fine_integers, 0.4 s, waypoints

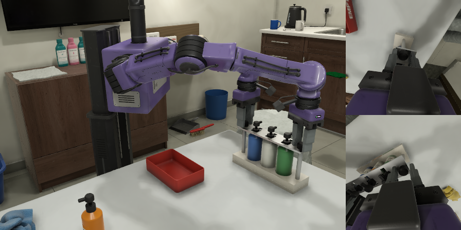R 656 -291 155, 0 0 -100, 54 -84 0, 35. L 482 -142 156, -1 -1 -100, 61 79 -1, 34. Base. Camera 496 -1215 594, -24 90 -36, 97 24 -3
65563,-29084,15496,30095,8888,24,3456,48202,-14172,15621,-10144,-29706,125,3403,0,0,0

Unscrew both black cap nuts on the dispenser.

65560,-29065,15570,31154,4194,-6,0,48155,-14109,15608,-14595,-27815,137,3,-22,0,-1
